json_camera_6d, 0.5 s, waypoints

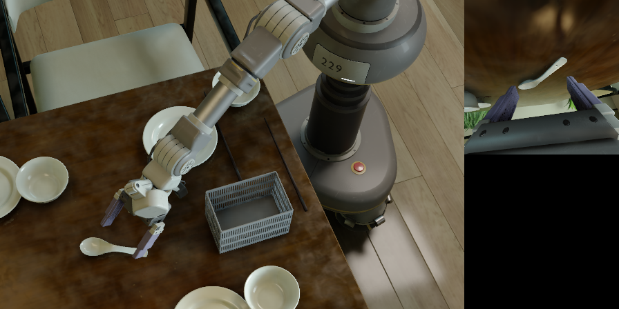R -233 176 1661, -52 78 35, 70 62 -35, 94. Camera 1563, 4 -52 -85
{"arm": {"position": [-0.233, 0.176, 1.661], "rotation": [0.489, -0.066, 0.870, 0.703, 0.620, -0.348], "gripper": 0.094}}

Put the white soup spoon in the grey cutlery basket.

{"arm": {"position": [-0.253, 0.185, 1.679], "rotation": [0.527, 0.005, 0.850, 0.613, 0.691, -0.383], "gripper": 0.094}}
